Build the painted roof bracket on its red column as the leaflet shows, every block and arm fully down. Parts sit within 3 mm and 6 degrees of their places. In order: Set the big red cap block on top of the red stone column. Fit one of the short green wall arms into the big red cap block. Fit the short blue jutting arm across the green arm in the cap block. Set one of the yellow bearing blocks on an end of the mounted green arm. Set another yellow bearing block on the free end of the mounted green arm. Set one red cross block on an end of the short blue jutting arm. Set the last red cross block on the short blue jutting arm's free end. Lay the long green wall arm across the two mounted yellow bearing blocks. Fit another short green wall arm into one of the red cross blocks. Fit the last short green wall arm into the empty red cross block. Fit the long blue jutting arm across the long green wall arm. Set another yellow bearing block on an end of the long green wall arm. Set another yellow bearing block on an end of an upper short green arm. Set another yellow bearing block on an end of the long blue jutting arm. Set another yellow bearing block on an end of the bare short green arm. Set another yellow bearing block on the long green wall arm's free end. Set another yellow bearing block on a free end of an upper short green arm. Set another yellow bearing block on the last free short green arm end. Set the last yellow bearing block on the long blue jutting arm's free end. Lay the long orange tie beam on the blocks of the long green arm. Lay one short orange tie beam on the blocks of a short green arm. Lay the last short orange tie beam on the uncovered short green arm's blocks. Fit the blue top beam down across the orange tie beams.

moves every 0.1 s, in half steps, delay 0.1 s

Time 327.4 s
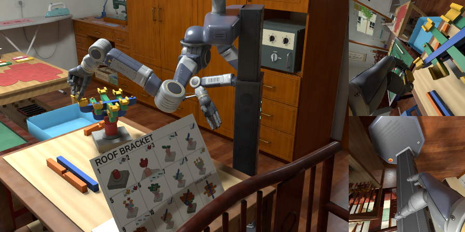C523 R540712720513513402538591517096t515488623i521606624m504606625r487607622l472604602e595667738 L402633624463591481548502412030t514476624i524430625m506433625r490457556l478458551e489624583

L528480586502516500500t502488498i499508499m500505499
L523492573500512500500t502490498i499507498m500504499
L518498559500510500500
L515504547500508500500
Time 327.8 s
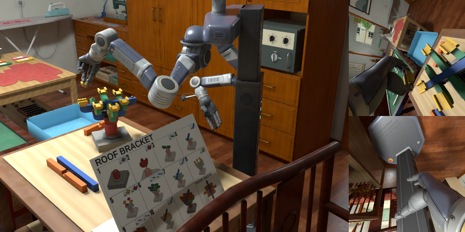C523 R540712720513513402538591517096t515488623i521606624m504606625r487607622l472604602e595667738 L407629642462591485539501408030t515476624i523430626m507433625r490457556l478458551e484623585

L510514531
L507524520502502500500e502512502
L505536510502502500500e510518499
L504544502
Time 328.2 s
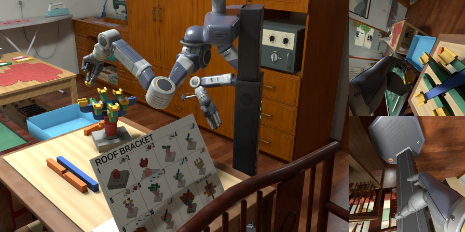C523 R540712720513513402538591517096t515488623i521606624m504606625r487607622l472604602e595667738 L408634648462591487536502407030t515477624i523430625m507433625r490457556l478458551e485626586

L504544500
L504538500
L502524500
L502514502
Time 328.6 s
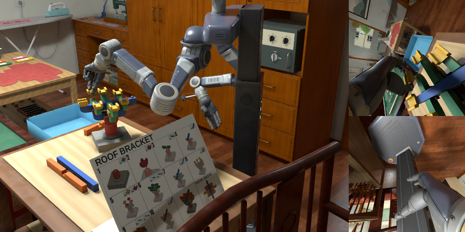C523 R540712720513513402538591517096t515488623i521606624m504606625r487607622l472604602e595667738 L408642648462591487536502407030t515477624i523430625m507433625r490457556l478458551e487631586

L502506502
hold
hold
L506500502497502518500
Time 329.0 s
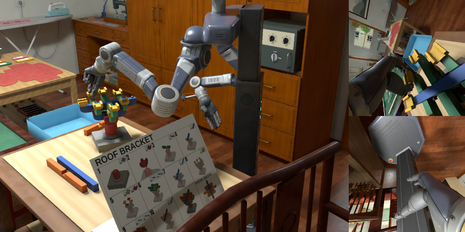C523 R540712720513513402538591517096t515488623i521606624m504606625r487607622l472604602e595667738 L408644648462591487536502407030t515477624i523430625m507433625r490457556l478458551e487632587

L510502501496504536500
L510502501496504536500
L508502501498504528500
L504506502499502514500
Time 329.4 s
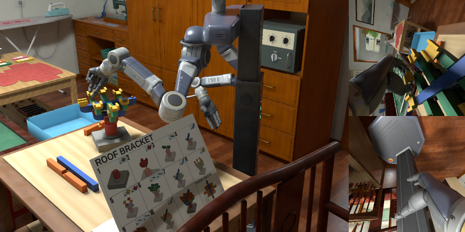C523 R540712720513513402538591517096t515488623i521606624m504606625r487607622l472604602e595667738 L409645648442580487532507406030t515477624i523430625m507433625r490457556l478458551e497642587

L502510502e514510499
L502512502e508504499
L502510500e508506499
L502506500
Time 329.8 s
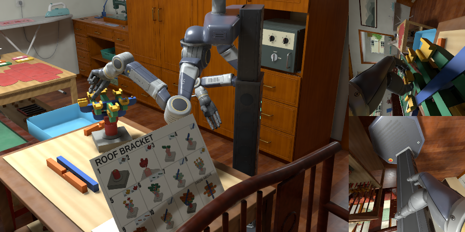C523 R540712720513513402538591517096t515488623i521606624m504606625r487607622l472604602e595667738 L409647648439578487531508405030t515477624i523430625m507433625r490457556l478458551e499644587

hold
L502500502
L502500502
hold
hold
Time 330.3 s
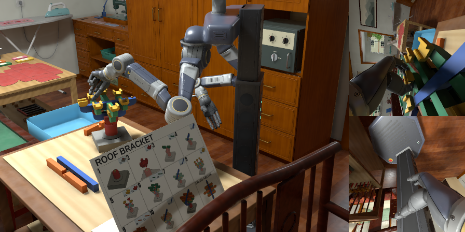C523 R540712720513513402538591517096t515488623i521606624m504606625r487607622l472604602e595667738 L409648648439578487531508405030t515477624i523430625m507433625r490457556l478458551e499644588

hold
hold
L504500500
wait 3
Lt501495499i500503499m500502499
Lt501500500i500501500m500501500
Lt500502500i500499500m500498500
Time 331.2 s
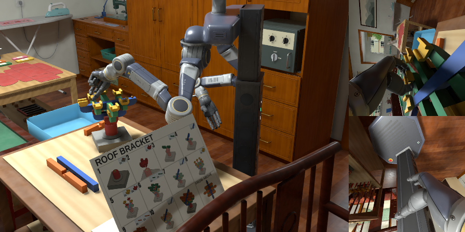C523 R540712720513513402538591517096t515488623i521606624m504606625r487607622l472604602e595667738 L409648648439578487531508405032t515478624i524429625m507433625r490457556l478458551e499644588

Lt500503500i500497500m500497500
Lt500504500i500496500m500495500
Lt500505500i500494500m500490500r500501502l500501501
Li500496500m500493500r500504503l501503503
L502498502500500502500i500498500r500501505l501502505
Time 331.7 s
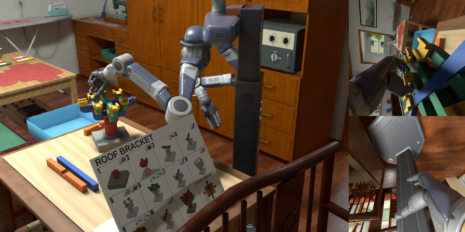C523 R540712720513513402538591517096t515488623i521606624m504606625r487607622l472604602e595667738 L409648648439578487531508405042t515482624i524424625m507426625r490457556l478459551e499644588

Lr500501504
Lr500500507l500500503
L502494502r500501505l500499503
L502490502l500500503
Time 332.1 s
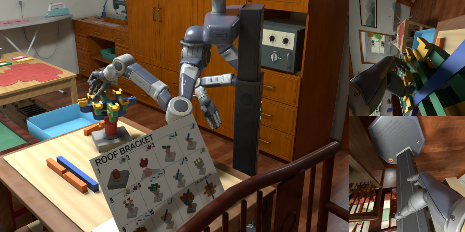C523 R540712720513513402538591517096t515488623i521606624m504606625r487607622l472604602e595667738 L409648648439578487531509405045t515483624i524423625m507423625r490460563l479461556e499644588

L502478502r500500502
L502464502
L502456496500500498500l500500501
L499450490500500496500
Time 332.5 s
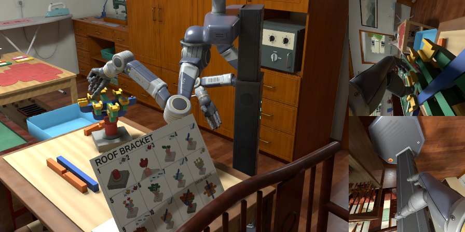C523 R540712720513513402538591517096t515488623i521606624m504606625r487607622l472604602e595667738 L409642648439578487531508405045t515484624i524423625m507423625r490460566l478461559e496640586

L497452480501498492500
L494462466503496488500e489460487
L490476449505496482500e493464488
L487486431506496476500e495468490
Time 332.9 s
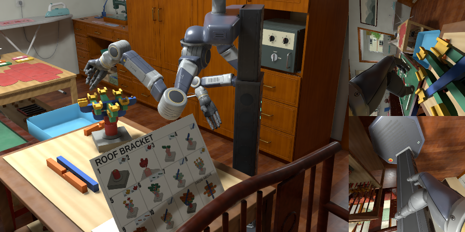C523 R540712720513513402538591517096t515488623i521606624m504606625r487607622l472604602e595667738 L408634642445583487534507406045t515484624i524423625m507423625r490460566l478461559e493632584

L484498417510494471500e495470492
L481506401510492465500
L479520393511492461500
L479538395512492463500
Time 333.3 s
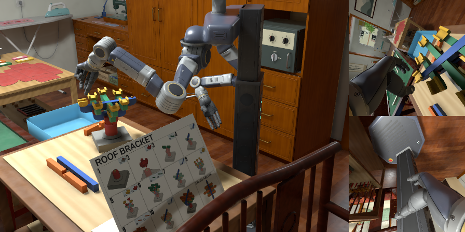C523 R540712720513513402538591517096t515488623i521606624m504606625r487607622l472604602e595667738 L405634622467594492539506408045t515484624i524423625m507423625r490460566l478461559e491625583

L481560403510492467500e476488508
L484576415508494471500e475492510
L487586433506494478500e475506514
L493590450505496484500e477516516
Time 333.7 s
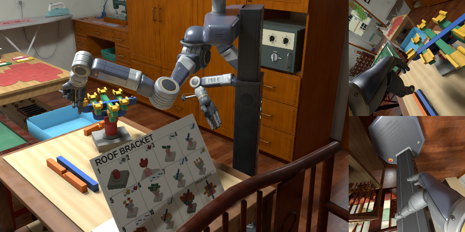C523 R540712720513513402538591517096t515488623i521606624m504606625r487607622l472604602e595667738 L401649602491600499545503411045t515484624i524423625m507423625r490460566l478461559e485624585

L496592466503496488500e485522515
L497590482502498494500e491526513
L501590492
L502588498
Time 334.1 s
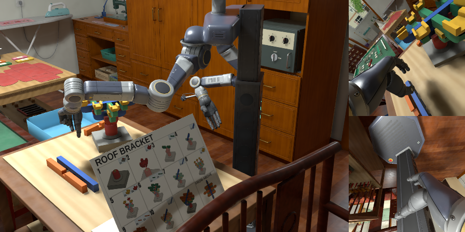C523 R540712720513513402538591517096t515488623i521606624m504606625r487607622l472604602e595667738 L400670596499600502546502411045t515484624i524423625m507423625r490460566l478461559e483630588

L502580500
L502568502
L502550502
L502532502
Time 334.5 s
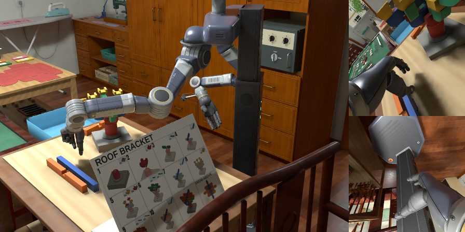C523 R540712720513513402538591517096t515488623i521606624m504606625r487607622l472604602e595667738 L400687596499600502547502412045t515484624i524423625m507423625r490460566l478461559e482637592

L502516502
hold
hold
L502496500
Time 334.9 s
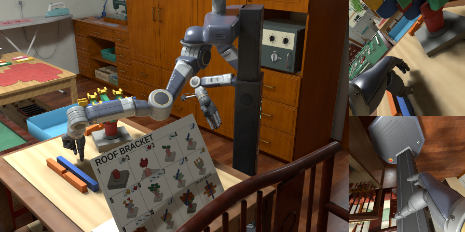C523 R540712720513513402538591517096t515488623i521606624m504606625r487607622l472604602e595667738 L400690596499600502547502411045t515484624i524423625m507423625r490460566l478461559e482638592

hold
R502496502 L502492502
R502482502e500482500 L502480502e500478498
R502466500e500464500 L502464500e500460498
R502454500e500456500 L502452500e500454498
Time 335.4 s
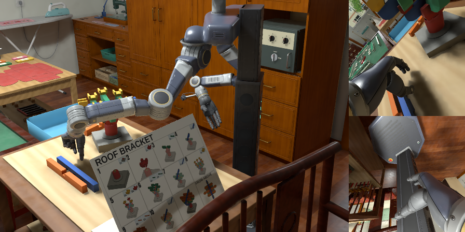C523 R540709720513513402538591517096t515488623i521606624m504606625r487607622l472604602e595663738 L400687596499600502546502411045t515484624i524423625m507423625r490460566l478461559e482634592

R502448502e500458500 L504446502e500456498
R502452502e500458500 L504450502e500456500
R502460500e500458500 L502458502e498458500
R502466500e500460500 L502466502e498460502
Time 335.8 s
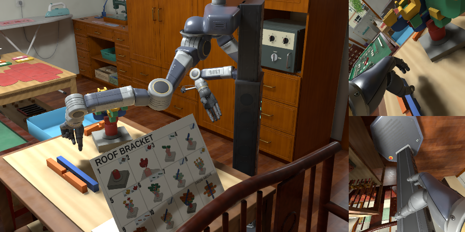C523 R540699720513513402538591517096t515488623i521606624m504606625r487607622l472604602e596654738 L400677595499600502547502412045t515484624i524423625m507423625r490460566l478461559e482624591

R502478502e498468502 L502476502e498470504
hold
L502498502
hold
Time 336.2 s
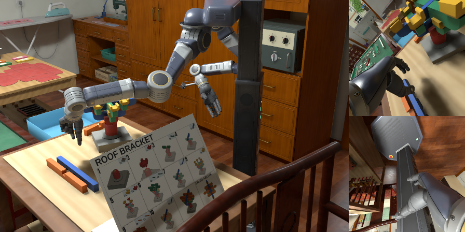C523 R540695720513513402538591517096t515488623i521606624m504606625r487607622l472604602e595650738 L400673596499600502547502412045t515484624i524423625m507423625r490460566l478461559e482620592

hold
hold
B501499504
B506496516
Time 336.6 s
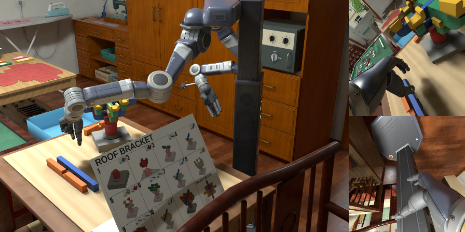C523 R540695720513513402538591517096t515488623i521606624m504606625r487607622l472604602e595650738 L400673595499600502547502412045t515484624i524423625m507423625r490460566l478461559e483620592

B512492533
B517488548
B520486559
B523485564
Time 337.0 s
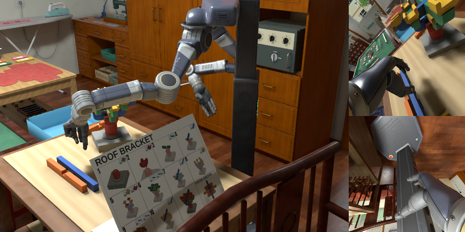C523 R533695724524513404536591521096t515488623i521606624m504606625r487607622l472604602e588650746 L408673584498600501556502417045t515484624i524423625m507423625r490460566l478461559e489620590

B523485564
B521486559
B517488550
B512491536
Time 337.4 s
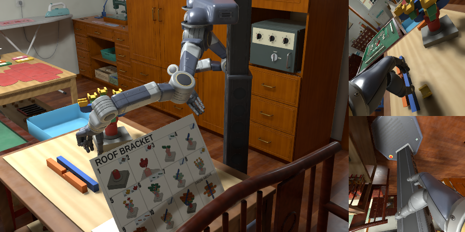C523 R519695728543513411531591528096t515488623i521606624m504606625r487607622l472604602e566650763 L425673566498600501572502431045t515484624i524423625m507423625r490460566l478461559e504620588

B506495519
hold
hold
R502500500
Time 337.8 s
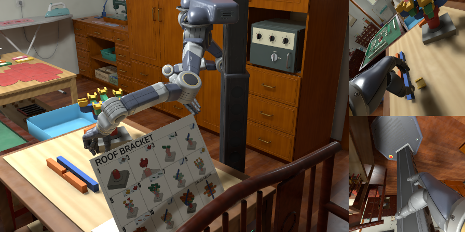C523 R517695729546513412530591529096t515488623i521606624m504606625r487607622l472604602e563650765 L429673564498600501574502433045t515484624i524423625m507423625r490460566l478461559e507620588

hold
hold
hold
hold
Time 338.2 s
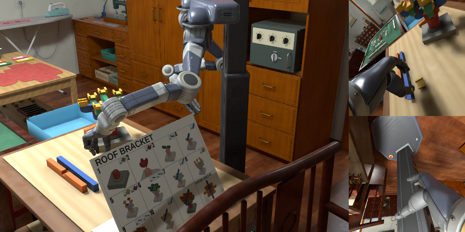C523 R517695729546513412530591529096t515488623i521606624m504606625r487607622l472604602e563650765 L428673564498600501574502433045t515484624i524423625m507423625r490460566l478461559e507620588

hold
L502520502
L502542502
L504546502
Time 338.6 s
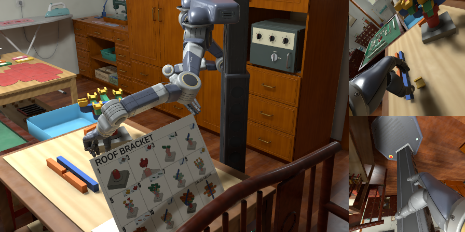C523 R517695729546513412530591529096t515488623i521606624m504606625r487607622l472604602e563650765 L428678564498600501574502433045t515484624i524423625m507423625r490460566l478461559e506622589

L504536500
L504524500500498500500
L504514502
hold
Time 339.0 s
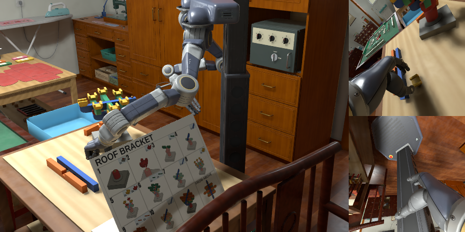C523 R517695729546513412530591529096t515488623i521606624m504606625r487607622l472604602e563650765 L429684563498600501575502433045t515484624i524423625m507423625r490460566l478461559e505624591

L502500502
hold
hold
L502506502
L502516502
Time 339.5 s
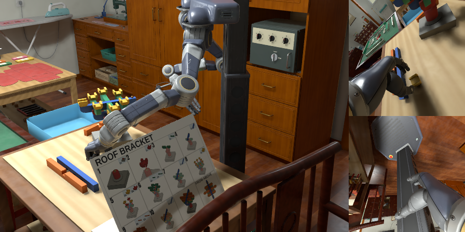C523 R517695729546513412530591529096t515488623i521606624m504606625r487607622l472604602e563650765 L429685563498600501575502434045t515484624i524423625m507423625r490460566l478461559e505624591

L502526502
L502532502
L502530502
L502526502
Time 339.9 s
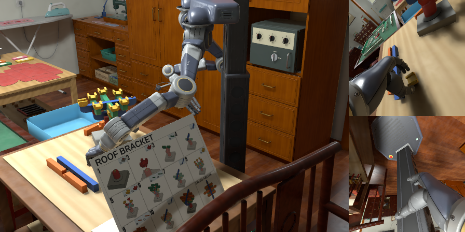C523 R517695729546513412530591529096t515488623i521606624m504606625r487607622l472604602e563650765 L429691563498600502575502434045t515484624i524423625m507423625r490460566l478461559e503626592

L500520502
L500514502
L502508502
hold
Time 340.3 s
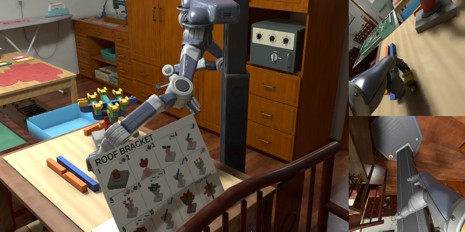C523 R517695729546513412530591529096t515488623i521606624m504606625r487607622l472604602e563650765 L429696563498600501575502434045t515484624i524423625m507423625r490460566l478461559e500627594

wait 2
Lt500495500i500505500m500505500
hold
Lt500495500i500505500m500505500
Lt500496500i500505500m500505500
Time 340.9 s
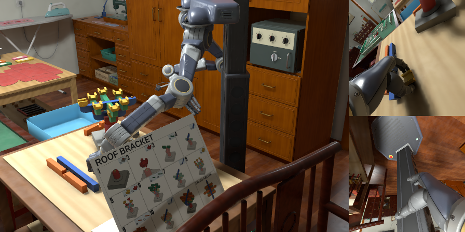C523 R517695729546513412530591529096t515488623i521606624m504606625r487607622l472604602e563650765 L429696563498600501575502434037t515480624i524427625m507427625r490460566l478461559e500627594

Lt500496500i500505500m500505500
Lt500501500i500505500m500505500
Lt500496499i500501499m499501499
Lt501490498i499502499m499503499r500500497l501500498
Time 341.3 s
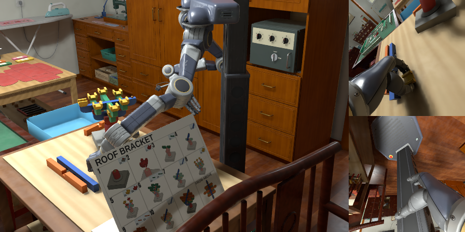C523 R517695729546513412530591529096t515488623i521606624m504606625r487607622l472604602e563650765 L429696563498600501575502434034t515480625i524431626m507431626r490460566l478461559e500627594

Lt502483496i499504499m499504498
Lr500500497l501499497
L500494502t501486497i500508499m500507498r500500497
L500486502r500500497l501500498
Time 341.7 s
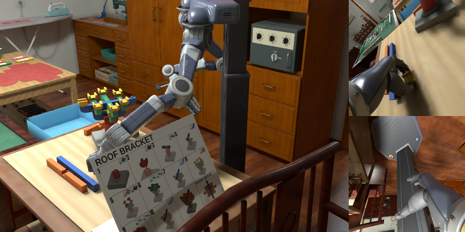C523 R517695729546513412530591529096t515488623i521606624m504606625r487607622l472604602e563650765 L429696563498600501575502434032t515476624i523429626m506430625r490460563l479460557e500627594

L502472502r500500497l500500498
L504458502i499508498r500500497l500500498e519488487
L504440504
L503424508500502500500r500499497l500499498
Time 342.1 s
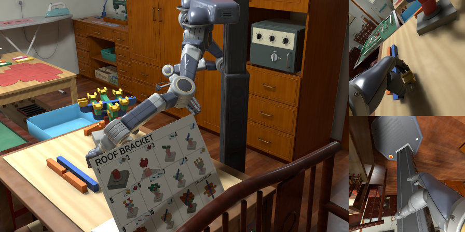C523 R517695729546513412530591529096t515488623i521606624m504606625r487607622l472604602e563650765 L429689563498600501575502433031t515477624i524431626m506431625r490460560l479460554e504625591

L505414516
L508412530500504500500
L513410543500506500500i499507498r500499498l500499498e537486485
L516410555502508500500e537484487
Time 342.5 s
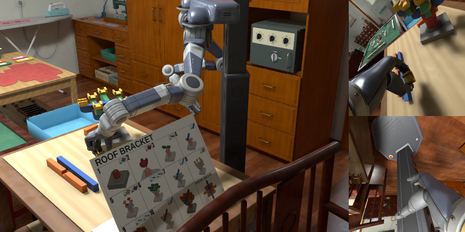C523 R517695729546513412530591529096t515488623i521606624m504606625r487607622l472604602e563650765 L430671568498600501573502432031t515477624i524431625m506431625r490459558l478459552e512622588

L519410571502512500500e533486490
L522410585502514500500t500486497r499498499e530490494
L525412597500516500500e526490494
L528412610500518500500e520490495
